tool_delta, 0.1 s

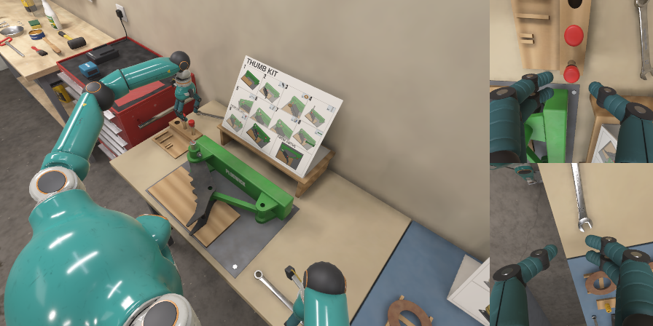R 145 746 162, 1 100 0, 80 -1 60, 36, tips 0 -27 146, 12 26 147, -12 27 146. L -231 739 920, 0 100 0, 68 0 73, 45, tips 0 32 145, 12 -31 147, -12 -31 147. Base. Camera 900, 0 75 66, 100 0 0

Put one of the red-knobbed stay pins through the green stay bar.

R500500500500500500501t500499500i500500500m500500500 L500500502500500500501t500500500i500500500m500500500
